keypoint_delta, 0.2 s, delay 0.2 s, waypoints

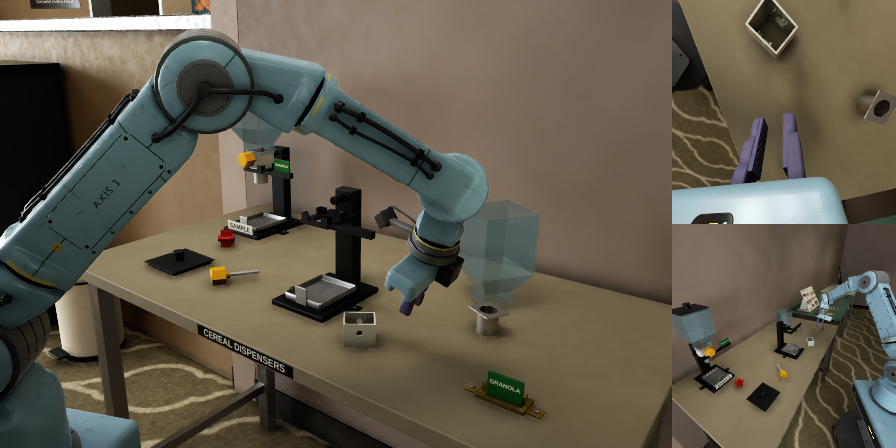R 115 367 786, -17 93 32, 61 -16 78, 19. Base. Camera 1202, 0 31 95, 100 0 0

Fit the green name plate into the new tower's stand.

R564501459517510457522516465 B500500500
